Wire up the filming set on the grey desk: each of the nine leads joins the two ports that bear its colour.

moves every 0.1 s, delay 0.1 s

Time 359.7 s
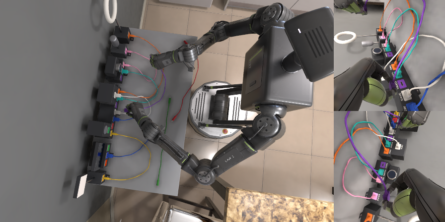C582 R482746354442560555433502426006t514532624i515562625m507545562r490543556l478542551e574743394 L448755292423563510489502401006t515468624i515438625m507455563r490457556l478458551e541717217

R477503491499482500500 L483524514500505502500
R477505489499482500500 L490524506
R477507487500481500500 L495519501t502488496i502511496r500500499
R476509485500481500500 L498512500t501493498i501506498
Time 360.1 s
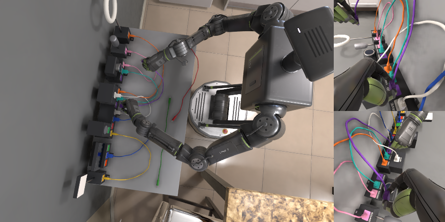C582 R471748349430561537455502411006t514533624i515562625m507545562r490543556l478542551e569737399 L442765296422562514484502401006t515468624i515438625m507455563r490457556l478458551e538722228

R475510484499482500500 L500505500t501495499i501505499l501500500
R475511484499482499500 Lm500500501r500500501
R474512483500482499500 L502499501
R475512484500482500500
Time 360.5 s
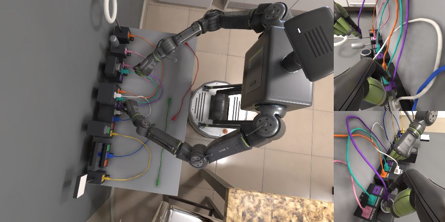C582 R459753341423562517480502402006t514533624i515562625m507545562r490543556l478542551e560729400 L442766296422561514484502401007t515468624i516437625m507455563r490457557l478458551e539723229

R480511487499486500500 Lt501493498i501507498l500501501
R485510491499490500500
R489510493500492500500t502512497i502489497
R490510494500493500500t501507498i501494498
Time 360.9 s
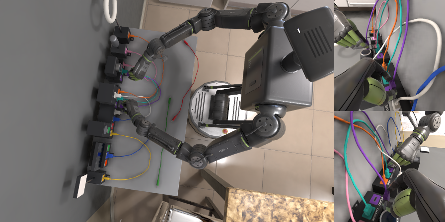C582 R451759336422562503497502400006t514533624i515563625m507545562r490543556l478542551e553723395 L442767296422561514484502401007t515468624i516437625m507455563r490457557l478459552e539723228

R490515496500495500500t501506499i501495499m500500501
R492521498r500500501
R495520499500499500500l501499501
R498513500m500500501
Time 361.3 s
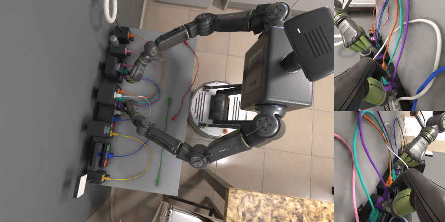C582 R446767335422562499502501400007t514532624i516564625m507545563r490543557l478542551e550723388 L442767296422561514484502401007t515468624i516437625m507455563r490457557l478459552e539723228

R500505501
hold
hold
hold
R502499500
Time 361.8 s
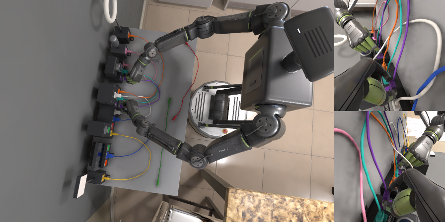C582 R446769335422562499502501400007t514532624i516564625m507545564r490543557l478541552e550724386 L442766296422561514484502401007t515468624i516437625m507455563r490457557l478459552e539723228

hold
R502498499 L501498501
L501497501
R502498500
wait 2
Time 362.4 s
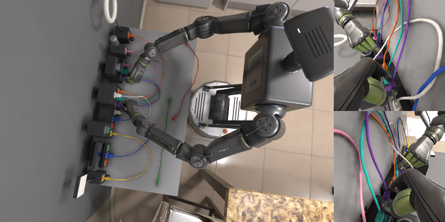C582 R446768334422562499502501400007t514532624i516564625m507545564r490543557l478541552e550724386 L442766296422561514484502401007t515468624i516437625m507455563r490457557l478459552e539723228

R500498502498501499500t502508498i501492498 L498498502499501499500t501491498i501509498
R499498502497502498500t502508497m500500499r500500499l500501499 L495497504498501497500r500500499l501499499
R499499502497503498500t502510497i501490497 L494497505t501491497
R498499502497503498500 L495499503m500500499
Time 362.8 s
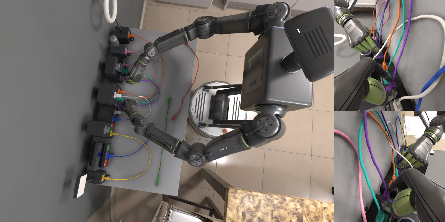C582 R445769335423564499499498400006t515533624i516563625m507545563r490543556l478542551e550724386 L440766297424564513483501401006t516467624i515437626m507455563r490457556l478458551e536722231

R498498502 L496498501
R497497501 L498497500499501500500
R497499502501499500500 Lt500491498i501510497
R497499501 L499499500t500488497i502513496
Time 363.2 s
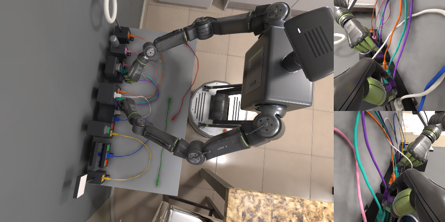C582 R444769335424565499499497400006t515533624i515563625m507545563r490543556l478542551e548723383 L439766297424564514482500402006t516467624i515437626m507455563r490457556l479458551e535721233

L499499500t500486496i502515495
R499498502t501512497i502489497 Lt501484494i503516494
Rt500514496i502487496 Lt501482494i503518494
Rt500516495i502484495 Lt501481493i503519493
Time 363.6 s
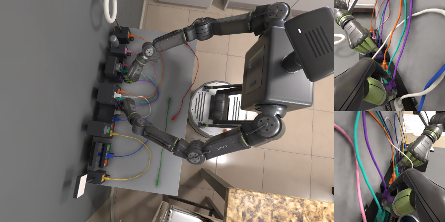C582 R443769335424565499499497400006t516533624i516563625m507545563r490543556l478542551e548722383 L439766297425564514482500402006t516467624i516438625m507455563r490457556l479458551e535721233

R499498502501500500500t501520493i503480493 L499498500t501479492i503521492
R495498504502498499500t501523491i504477491 L496498499499500502500
R491497505502497499500t501522491 L492498499498501503500
R489497506502497500500t501521492 L489498498497502503500
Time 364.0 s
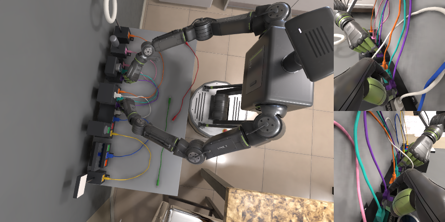C582 R443768336425566498502499400005t516534624i515563625m507545563r490543556l478542551e546720380 L438766297424563514481498402005t516466624i515437625m507455563r490457556l479458551e534721234

R487498508503498502500t500521492 L486498498497501502500
R485499508504500502500t501522492i504475491 L484498498497501502500
R484499508503501502500 L483499497i504522492
R485500508t500522491i505474490 L484500498t500480492i504524491
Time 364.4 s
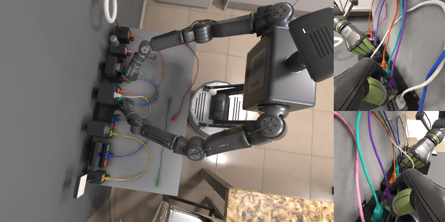C582 R441768336425566498506503400004t518536623i515565625m507545563r490543556l478542551e543715374 L437765297423563514477495403004t518465623i515437625m507455563r490457556l479458551e532720238

R488500506499502501500t500520492i505474490 L486500499501497501500t500479492i505525490
R496499503496504500500t499519493i504475491e503505513 L495501500503496500500t500478491i505526489
R503500500495505499500 L503501501504496499500i501527489
R504501499t498521491i502473489 L505504501503497498500t497468485i498534483
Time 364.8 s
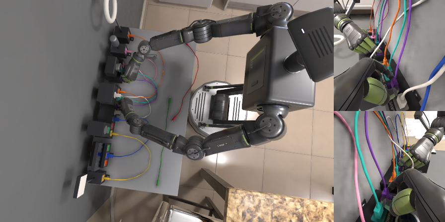C582 R441768336426567497503499400004t517535624i515564625m507545563r490543556l478542551e544717378 L436766297424563514481499402005t518466623i516437625m507455563r490457556l479458551e533721237

Rt502520492i504476491 L502500501t502468485i506533484
R501499500499501501500t502519493i503479493 Lt503471487i506529487
Rt501518493i501481493 Lt503474489i505527489
Rt502518494i503482494 Lt503476490i505524490
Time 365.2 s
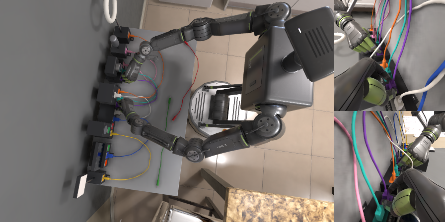C582 R441768336425566497501497400005t516534624i515563625m507545563r490543556l478542551e545718380 L436766297424563514482500402005t517466624i515438625m507455562r490457556l479458551e534721236

Rt502513496i502487496 Lt502483494i503518494
R500498500t501505499i501495499 L502499502t500494498i498508497
R501497500t500499500i500501500 L504501502t496501500i492499500
R502493500t500497500i500503500 L503494502t499503500i498497500
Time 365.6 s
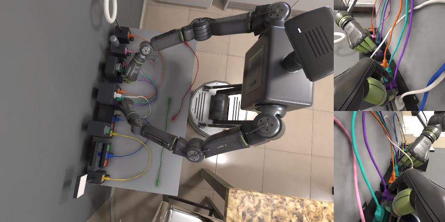C582 R441768336425566497501497400007t517532624i516563625m507545563r490543556l478542551e545718380 L436766298424563514482500402007t517468624i517437625m507455562r490457556l479458551e534721235

R505487500i500504500 L505487501i498497500
R510477500 L510477500e501490483
R516472501t499498500i499500500m500500501r500500501l500500501 L514472499500499500500t499501500i499500500m500500501r500500501l500500501e502487478
R519476505500502499500i500499500m500499505r500498503l501498503 L517476498500497500500t499502500m500501505r500501502l501502503
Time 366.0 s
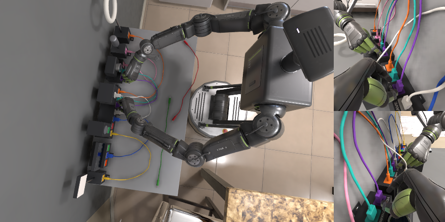C582 R444760335425566498501497400011t516530624i515567625m507545563r490543556l478542551e547718389 L440758297424563513483500401011t517470624i515434625m507455563r490457556l478458551e535718228

R519484508500504498500t499498500m500498507r500497504l501497504 L519484498500495499500t498502500i500499500m500501507r500502506l501503504
R519489509499504499500m500500505r500497504l500499504 L519488498501494498500i500499500m500501504r500501504l500501503
R520490510499504499500t499499500m500500502r500499506l500500503 L519489499501494498500m500502504l500501502
R521492512499505498500m500500502l500500503 L520492499501493498500t500501501m499501504r500500502l500500502
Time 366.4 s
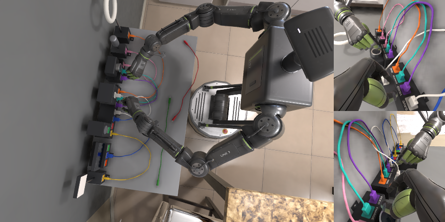C582 R452755339426567502495497400012t515528624i515566625m507543569r490540562l478540556e551717401 L448753296424565507491501400012t515472624i515433625m507457569r490459561l478460555e538714219

R522494513500506498500 L521495498501492498500
R523495514500507498500m499500502r500500502l500500502 L522496498500491497500r500500502l500500502
R525495516500508498500m499500502 L523496497500490497500m500499502r500500502
R532495521499510498500m500500502l501500501 L530496496501488497500r500500502l500500502
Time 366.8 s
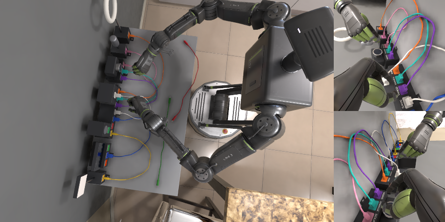C582 R462753345429569509484497401012t515527624i516566625m506543572r490540566l478540559e558718410 L457751294426567498505502400013t515473625i515433626m506457572r490459564l478461558e543716215

R540495527499512497500m500500502l501499501 L538497495500485497500
R544495530500513498500m500501502 L542498495500482498500m500499501r500501501
R545496530500513499500 L542500494500481499500r500501501l501500501
R544500529501513500500 L541503493499481501500
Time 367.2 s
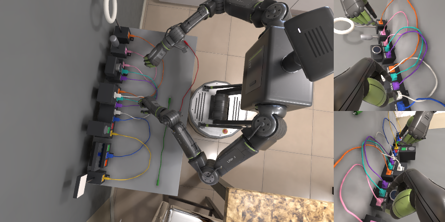C582 R480751358433571522466497406013t515527624i516566625m506543574r490540566l479539560e574722422 L474751290431570480530503405013t515473625i515433626m506456574r490460565l478461559e553724211

R543503529501514501500 L541505493498482502500
R544505529501514501500 L541507494498482503500
R544506529502514502500 L541508494498482503500
R544508529503514503500 L541509494497482504500
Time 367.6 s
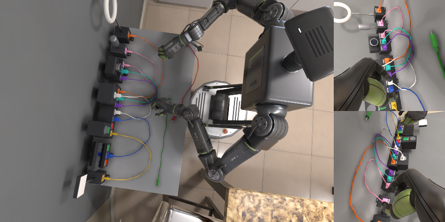C582 R499753371437569536448498414013t515527624i516566625m506544574r490540566l479539560e592725429 L491753286436567462554504416013t515473625i515433626m506456574r490460566l479461560e563734214

R544509529503514504500e544497514 L540510494497482505500
R544511529503514504500 L540512494497482505500
R543511529503514504500 L539515494497484504500
R542512528503514505500 L530521496497488503500e521515512
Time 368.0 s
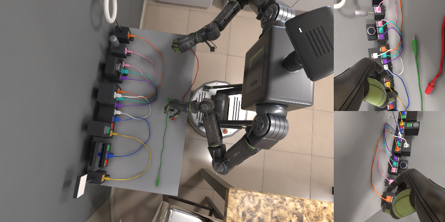C582 R519757384442564551432497427013t515527624i516566625m506544574r490540566l479539560e611723434 L508758282444562444574507433013t515473625i515433626m506456574r490460566l479461560e574744220

R540514526503512505500 L520524497498492502500e515509507
R529520519503509503500 L510521498499496501500
R518524512502506502500 L503515499
R508521505 L499508499
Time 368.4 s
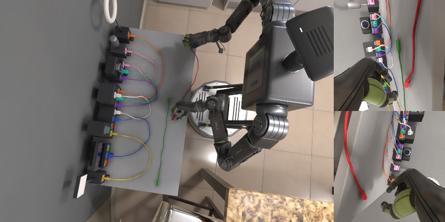C582 R532765393446559561423495436013t515527624i516566625m506544574r490540566l479539560e624720435 L513766281447560439579507439013t515473625i515433626m506456574r490460566l479461560e579746221

R502514501 L499503499
R499507499
hold
hold
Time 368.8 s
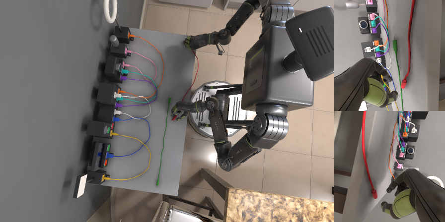C582 R533769393447558561423495437013t515527624i516566625m506544574r490540566l479539560e625722434 L513767281447560439579507439013t515473625i515433626m506456574r490460566l479461560e579746221

hold
hold
hold
R499499500 L499500499
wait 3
R500504499t500502500i500497500 L500504499500499500500t500496499i500503499
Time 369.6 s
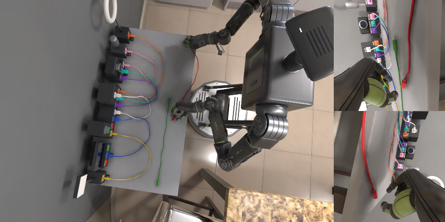C582 R532769393447558561423495437013t515527624i516566625m506544574r490540566l479539560e625722434 L513767280447560439579507439013t515473625i515433626m506456574r490460566l479461560e579746221

R500509498t500507498i500493498m500500498r500501498l500500499 L501509500t500492498i501507498m500500498r500500499l500500499
R501514498501500499500t500502500i500498500m500499500r500501500l500501500 L501514500t500497500i500502500m500500501r499500500l500501500
R501516498t500505499i500496499m500500499r500500499l500500499 L501516500t500496499i500504499m500500499r500500499l500500499
R501514498t500498501i500501501m500500501r500500501l500500501 L501515500t501493498i501507498m500500497r500500497l500500497
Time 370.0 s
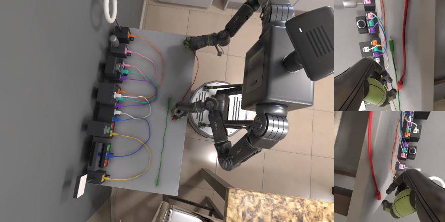C582 R532774393447558562423497437007t515531624i516562625m506543573r490540565l479539559e626725432 L513772281448560439579507439006t515468624i516437625m506456574r490460565l479461559e580747222

R501510499t500503499i500496499m500500499r500500499l500500499 L501511499t500501500i500499500m500500501r500500501l500499500
R501505499t500499500i500499500m500500501r500500501l500500501 L500505499t500499500i500500501m500500501r500500501l500500501
R500502500t501498501i500502501 Lt501495499i500504499m500500497r500499498l500499498
Lt502493498i501507498m500500497r500500497l501500497
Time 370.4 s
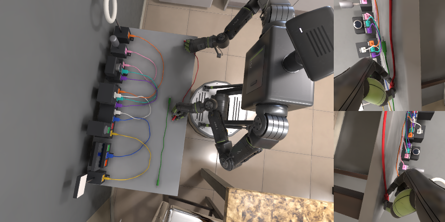C582 R533777392447558562423497437004t514533623i516560625m506543573r490540566l479539559e626726430 L513775281447559439579508439002t514465623i516439624m506456573r490460565l478461559e581747222

Ri500504501 Lt502495499i501505499m500500497r500500497l501499497
Rt502503501i500496501 Lt502495499i501505499m500500497r500500497l501499498
Rt501504500i500495500 L500502500t502494498i501506498l500500498
R499503500t502505500i501493500 L500503499i501507498m500500497r500500497l500500498
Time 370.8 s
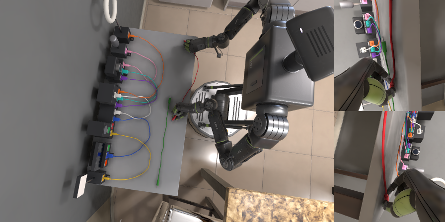C582 R533777392447558562423496437005t513532625i515561626m506543574r490540566l479539560e626726430 L513775281447559439579508439000t514463623i516441624m507456568r490460561l479460555e581747222

R499503500t501506500i501491499 Lt502493498m500500497r500499497l500500498
Rt501501500 Lm500500497l500499498
Rt502505498i501493497r500500499l500500499
Rt503509497i502489496m500500497r500500497l500500497 Lm500499498r500499498l500499499
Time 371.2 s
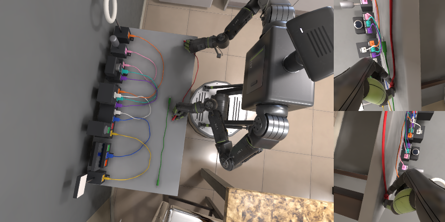C582 R532777392446558562423496437001t513534625i516558627m506543574r490540566l479539560e626727430 L513775281447559439579508439000t514463623i516441624m507456565r490459558l478459552e581747222

Rt503513496i503486494l501500497
R501502501m500500497r500500497l501501497 L500502499
R501499501i503485495m500500497r500500497l501501497 L500499499i501508498r499499499l500500499
R501494500m500500497 L500494500
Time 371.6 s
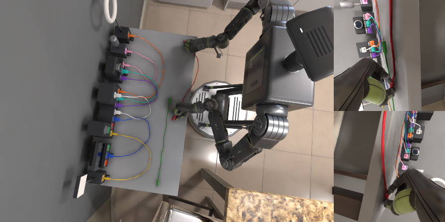C582 R532777392446558562423496437000t515536624i516558626m506544571r490540563l479540556e626726431 L513775281447559439579508439000t514463623i516441624m507455563r490458556l478458551e581747222

R501486499t501511496m500500497r500500497l500500498 L500485501
R502479498t501510497i501487496m500500497l500500498 L501479502t501494499i501506498r500499500
R502482497t501507498i500491497m500500497r500500497l500500498e496491508 L502482502t500497500i500503499
R502488497t501506499i500493498m500501498r499501499l500501499e496494505 L501488502t500498500i500502500m500500501r500500502l501500502
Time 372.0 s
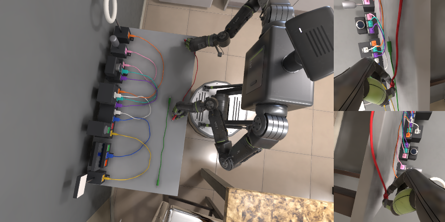C582 R533771392447558562423497437000t514535624i516556626m506544567r491540559l479540553e625723433 L513769281448560439579507439000t515464623i516441625m507455563r490457556l478458551e580747223

R501494499t501507498e499496503 L500494501m500501502l501501502
R500497500m500500501r499502500e500499501 Lt501496499i501503499m500501503r500501502l501501502
Rr500501501l500500501 Li501504499r500501502
R500499499 L501499499l500500501
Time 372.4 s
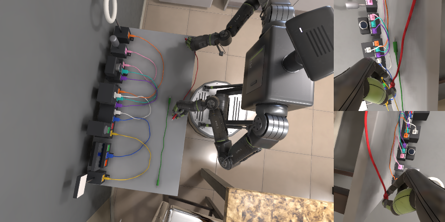C582 R533769392447558562423497437001t515535625i516557627m506544566r490541558l478541553e625722434 L514767282448560439579507439000t514464624i516441625m507456565r490458558l479459553e580748223

hold
hold
Lt500496499m500500501
R498498498500499500500 L498498499500501500500
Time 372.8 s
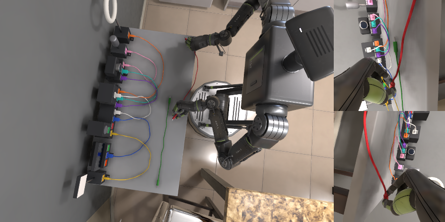C582 R533769392447558562423497437001t515535624i516557627m506544566r490542559l478541554e625723433 L514767282448560439579507439000t515464624i516441625m507456566r490458559l478459554e580748223

R496495496500498500500 L495495498500502500500
R491491491500497500500 L490490495501503499500e490492490
R486486486500496499500 L484485492501506498500
R479480481500494499500 L477478488501509497500
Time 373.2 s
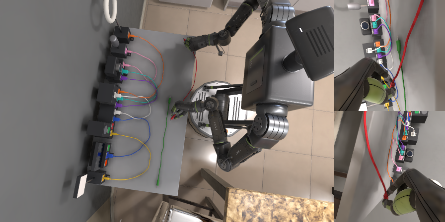C582 R530766388445559559425497434001t515535624i516557627m506544566r490542559l478541554e622724433 L510763280445561442576506435000t514464624i516441625m507456567r490458559l478459554e576744219

R474474476500492499500 L471472484501511497500
R472472472500491499500 L470470481502513496500t501496499i500505498
R473472469500490499500 L473471479502515495500t501495499i501506498m500500499
R475474466500489499500 L477473477502516495500t501493498i501507498m500499498r500499499l500500499
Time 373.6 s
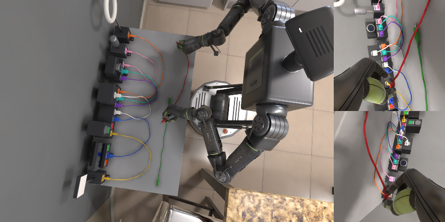C582 R517755376439560552434498425001t515535624i516557627m506544566r490542559l478541554e608729430 L497751273439565454562503421000t514464624i516441625m507456567r490458559l478459554e569730205

R477476464500489499500 L481475476502516495500t501492498i501508498r500499498l500499498
R479478461500488499500 L484477476503516495500t501491497i501509497m500499498r500499498
R481480459499487499500 L486479476503516495500t501490497i501510497m500500498r500499498
R484483463499489499500 L489481479502514496500
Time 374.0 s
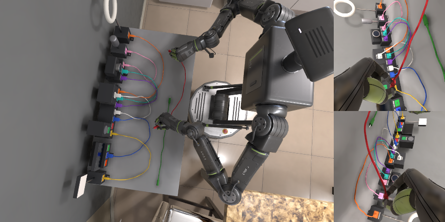C582 R507746359432561540449499414001t515535624i516557627m506544566r490542559l478541554e590732423 L489743264435570471541500409000t514463624i516442625m507455564r490457557l478458552e569707191

R489487472500491499500t500507498i502492497 L492485484502511498500
R492490478500493500500 L494489488502509498500t501491497i501508497l500500499
R493491480500493500500 L495490489501508498500
R491490475499492499500i500493498 L494490489501508497500
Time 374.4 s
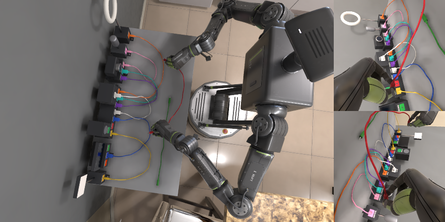C582 R502741348428562532459500409001t514535624i517557626m506544567r490542559l478541554e580732417 L486738258434573482527501404000t514463624i516441625m507455563r490457556l478458551e572696186

R488486467499490499500 L493489487501508497500
R486485464500489499500 L494489488501508498500
R488487468500490499500 L496492492501506499500t501494498i501507498
R492489476500492499500 L499496497500503499500t501497499i501504499r500501500l501500501
